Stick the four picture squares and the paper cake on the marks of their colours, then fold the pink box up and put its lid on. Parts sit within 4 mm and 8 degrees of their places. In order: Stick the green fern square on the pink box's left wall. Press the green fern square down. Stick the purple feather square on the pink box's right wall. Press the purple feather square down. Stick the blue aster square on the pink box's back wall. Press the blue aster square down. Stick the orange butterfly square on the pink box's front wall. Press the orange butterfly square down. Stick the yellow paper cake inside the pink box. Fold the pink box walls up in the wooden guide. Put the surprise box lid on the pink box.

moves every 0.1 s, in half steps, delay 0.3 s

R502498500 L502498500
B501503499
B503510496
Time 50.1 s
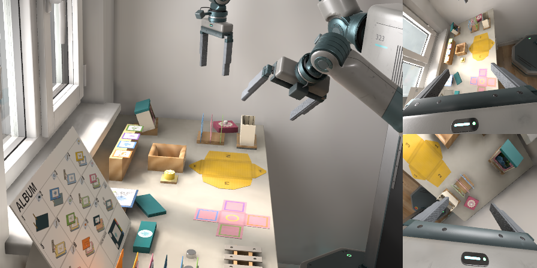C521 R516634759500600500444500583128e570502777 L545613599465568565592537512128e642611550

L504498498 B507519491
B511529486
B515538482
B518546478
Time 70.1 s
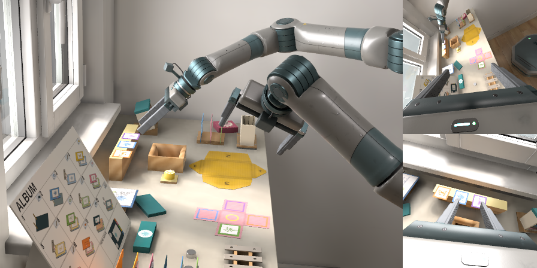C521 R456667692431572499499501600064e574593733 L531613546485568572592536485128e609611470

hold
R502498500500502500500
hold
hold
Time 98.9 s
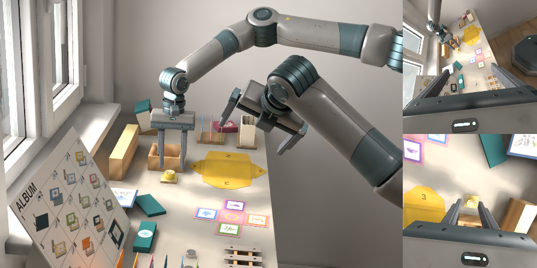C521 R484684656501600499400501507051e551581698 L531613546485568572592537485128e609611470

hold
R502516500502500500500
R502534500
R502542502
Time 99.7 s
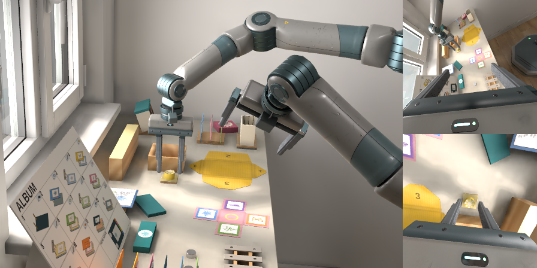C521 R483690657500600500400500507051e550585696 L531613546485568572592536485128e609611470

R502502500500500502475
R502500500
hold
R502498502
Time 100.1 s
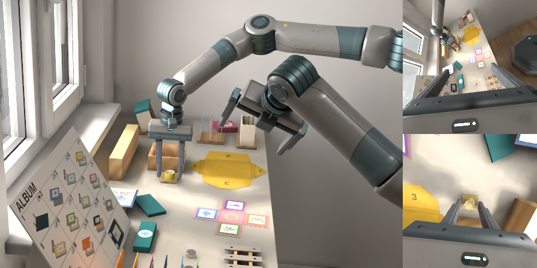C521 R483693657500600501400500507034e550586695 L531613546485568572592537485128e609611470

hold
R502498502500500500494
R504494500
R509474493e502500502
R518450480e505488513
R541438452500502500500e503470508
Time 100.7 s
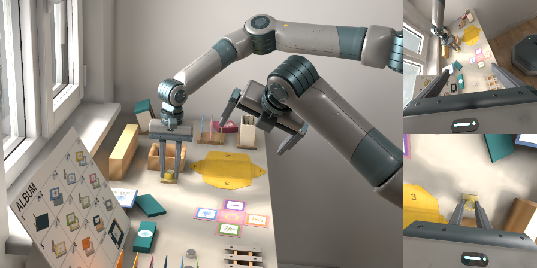C521 R484693658500600501400500507030e550586696 L531613546485568572592537485128e609611470

R564438426500504500500
R582450404
R591462393500506498500
R596476387e489474469
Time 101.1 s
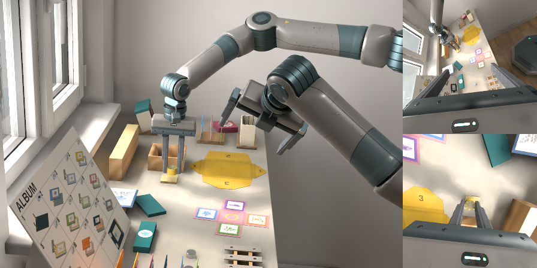C521 R488685652500600500400500508030e551582699 L531613546485568572592537485128e609611470

R596486385498506498500e486480460
R598498385498506498500e483482450
R598506387498506500500
R598516387498506500500
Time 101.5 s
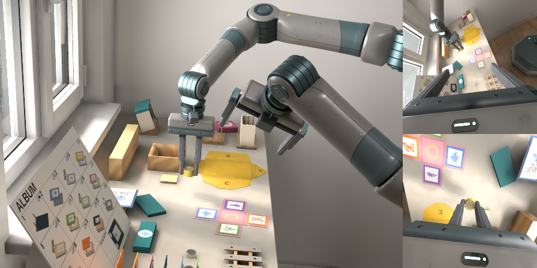C521 R502681635500600501401500511030e550577696 L531613546485568572592537485128e609611470

R596524389
R589532397498506498500e478514425
R580536406
R564536424
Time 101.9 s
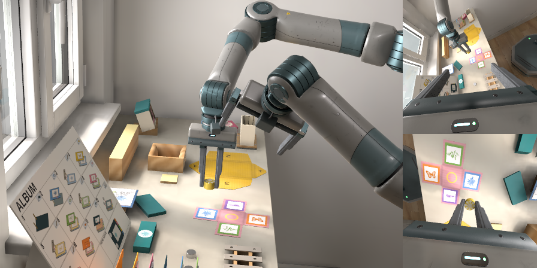C521 R517683618500600500401500514030e547575687 L531613546485568572592537485128e609611470

R548530445500502500500
R532520467
hold
hold
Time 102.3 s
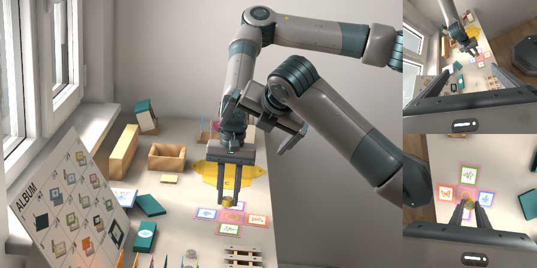C521 R527689605501600500401501516030e545578677 L531613546485568572592537485128e609611470

hold
hold
hold
hold
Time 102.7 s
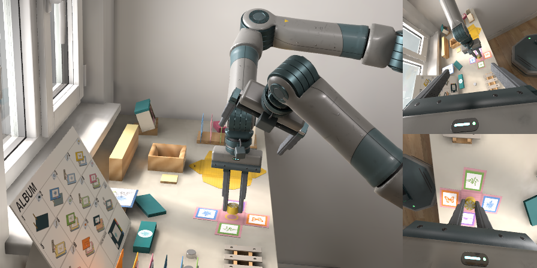C521 R529690603500600500401500516030e544579675 L531613546485568572592537485128e609611470

hold
R500498502
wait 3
R502508504
R499518506
R499526506
R500524504
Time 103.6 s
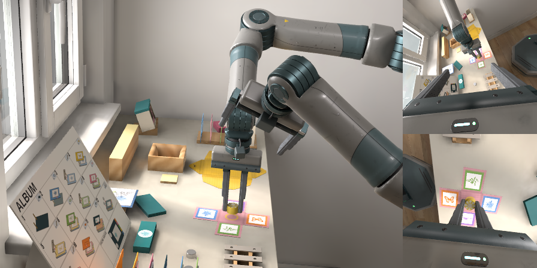C521 R529690603500600500401500516030e544579675 L531613546485568572592537485128e609611470

R502520502
R502514500500500502500
R502508500
R502502502
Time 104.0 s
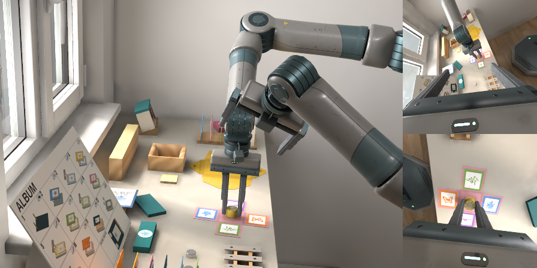C521 R529694604501600500401501516030e544582675 L531613546485568572592537485128e609611470

R497478508
R490452521e506468523
R473428549500498500500e513454550
R458418578e521452573
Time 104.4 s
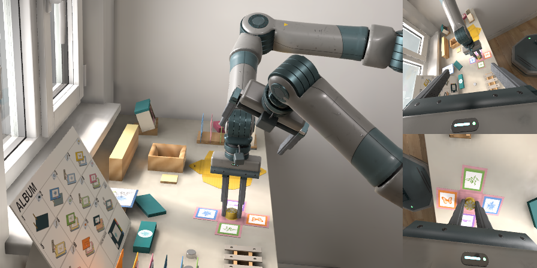C521 R529695604500600500401500516030e544582675 L531613546485568572592537485128e609611470

R445422603500496500500e527464589
R436430616e531472592
R431440624500496500500e533476588
R429448625500496500500
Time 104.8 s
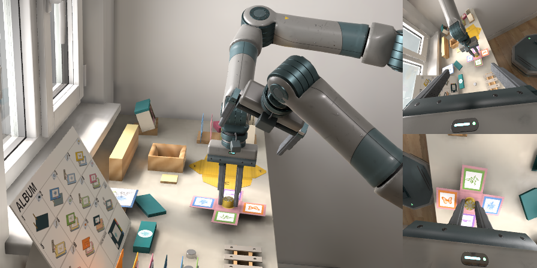C521 R524685612500600500401500515030e547575685 L531613545485568572592537485128e609611470

R431456628
R428462629500496500500
R428470631502496500500e528506559
R426476633502496500500e523506547
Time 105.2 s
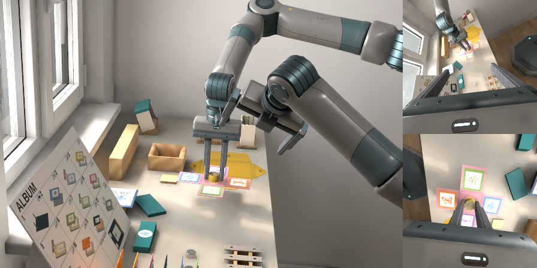C521 R513676630500600499401500513030e552571700 L531613546485568572592537485128e609611470

R426484633502496500500e520510538
R426492633502496500500e515518530
R426502633500496500500e510524521
R428510631500496502500e503528512
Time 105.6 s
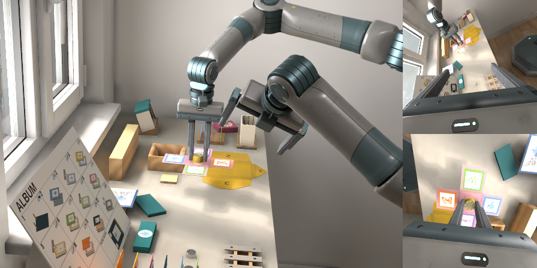C521 R501671650501600499401501511030e557572709 L531613546485568572592537485128e609611470

R431520624500496502500
R438524614502496502500
R450526591
R463522569
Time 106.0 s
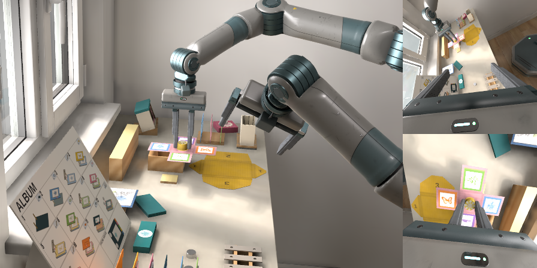C521 R490672671501600499400501509030e559576713 L531613546485568572592537485128e609611470

R478516540
hold
R497500506
hold
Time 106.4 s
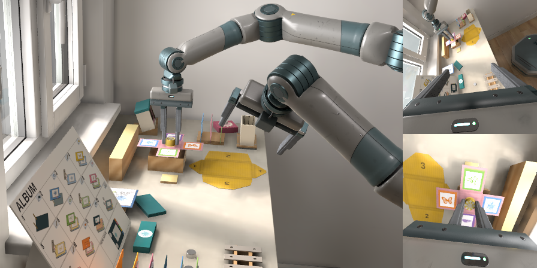C521 R481676685501600499400501507030e558581712 L530613546485568572592537485128e609611470

hold
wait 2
R504496498
R504496496
hold
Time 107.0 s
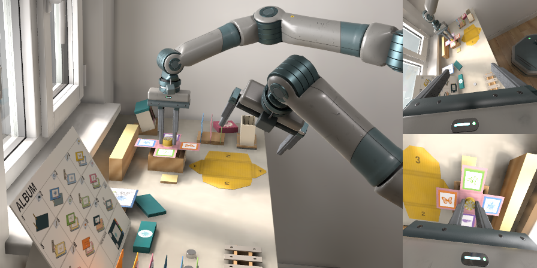C521 R480677686501600500400501507030e557582712 L531613546485568572592537485128e609611470

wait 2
R502516500
R500536500500498502500
R502552500e486528482
R502556500
R502556498
R502558498
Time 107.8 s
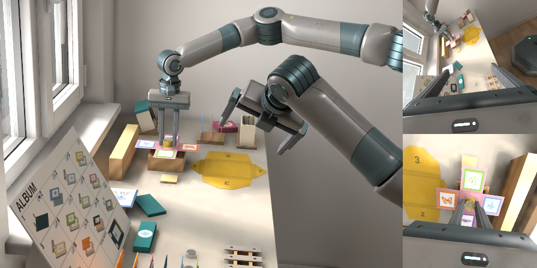C521 R480680686500600500400500507030e557584711 L531613546485568572592537485128e609611470

R502556500
R502548500
R502536498
R502526500500500500510
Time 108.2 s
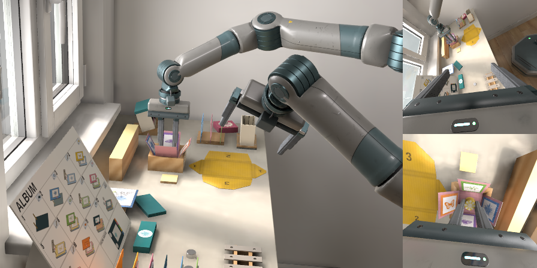C521 R480687686500600500400500507030e556587709 L531613546485568572592537485128e609611470

R502516498500500500506
hold
hold
hold
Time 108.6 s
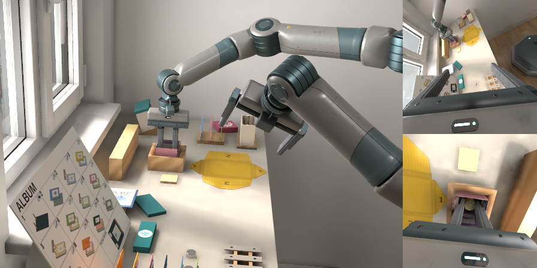C521 R480694686500600500400500507037e555591708 L531613546485568572592537485128e609611470

hold
R500476500
R500442500e503466506
R500398500e508442517 Le498498502
R504366504502498502500e514426524
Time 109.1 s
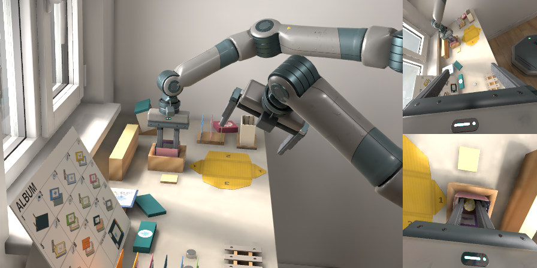C521 R481694686500600500400500507036e555591708 L531613546485568572592537485128e609611470

R513366533506488505500
R523386567512478505510
R540414601517468508500
R552434618519462508500e571480592
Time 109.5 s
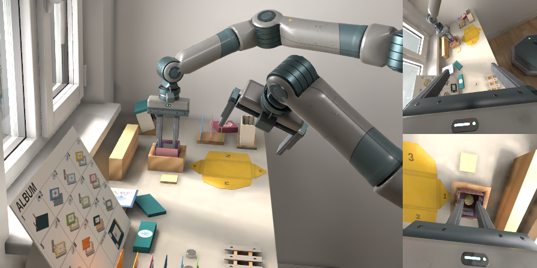C521 R480678687499600500400499505036e558581712 L531613546485568572592537485128e609610470

R567448626521458510500
R575456626523458510500
R582462625523458512500
R586468621523458512500
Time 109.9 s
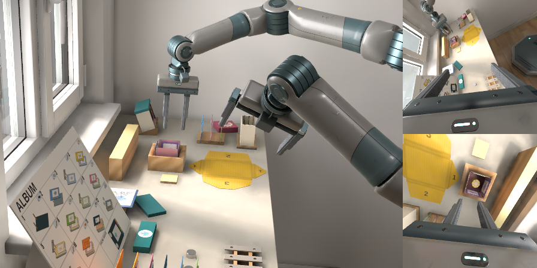C521 R487667704494599509401495486046e569576727 L531613546485568572592536485128e609611470

R590474620523458512500
R592480618523458512500
R592486618523460514500
R594490618525460515500
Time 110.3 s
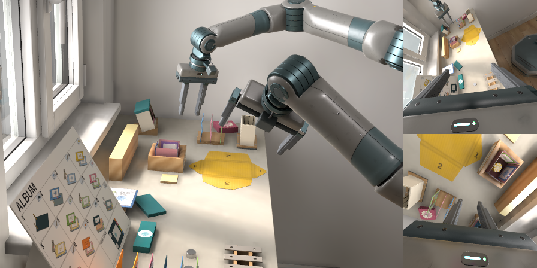C521 R499661724484597518407491463046e588578744 L531613546485568572592537485128e609611470

R595496616525462515500
R595502614525462515500e660574551
R593510614525462515500
R589522614525462515500
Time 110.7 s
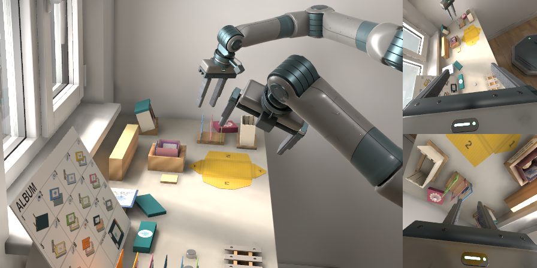C521 R513660742471592525418490443046e611586757 L531613546485568572592537485128e609611470

R583538611524464517500
R573554608526464517500e640554506
R555570592526466517500e611544499
R535582574525468515500e575534496
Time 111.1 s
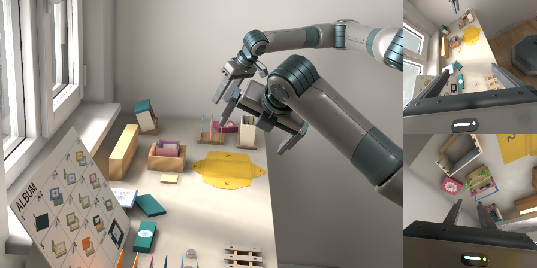C521 R527663760458586529433492427046e637598763 L531613546485568572592537485128e609611470

R513578550519474512500e537522496
R499566530515482510500e510516497
R495542514510488505500e500512498
Re494506499
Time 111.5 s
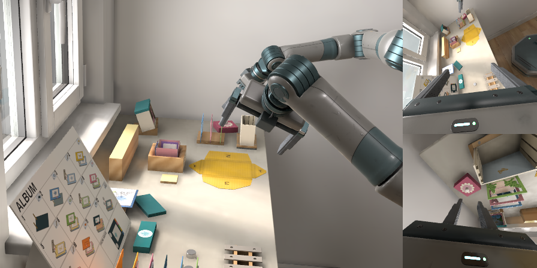C521 R533675774447578532447498416046e652604763 L531613546485568572592537485128e609611470

hold
hold
hold
hold
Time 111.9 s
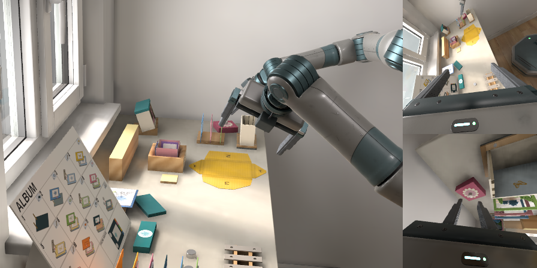C521 R532680775443576532451500413046e652605762 L531613546485568572592536485128e609611470

R493512505
R487528509500500502500
R485536510
R489532507
R496524504
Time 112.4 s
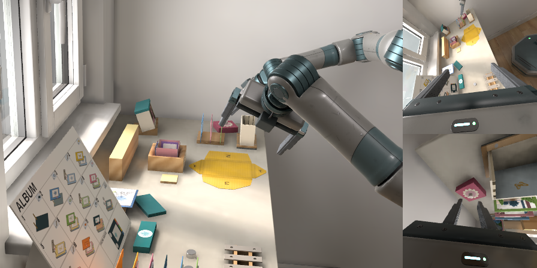C521 R531682776443576532451500413046e650605762 L531613546485568572592537485128e609611470

R500514500
R500508498
R502504498502500500465e496510498
R502500498e498508498
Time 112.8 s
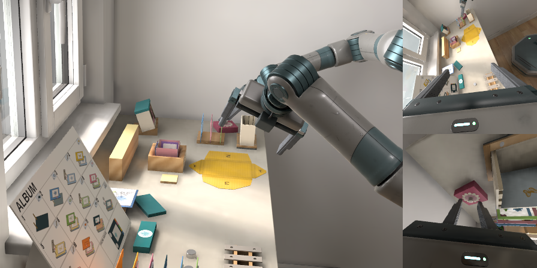C521 R530687777443575532451500413046e648605762 L531613546485568572592537485128e609611470

R504498498
hold
hold
R504498498500500500495
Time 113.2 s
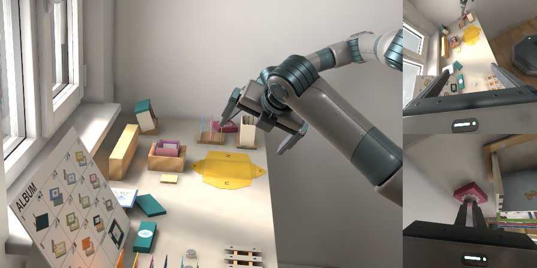C521 R530688777443575532451500413015e648606762 L531613546485568572592537485128e609611470

R502492498
R500466500498500500500
R496432504496498498500e504478504
R487396507495498493500e497468506
R475376505493496489500e483462506
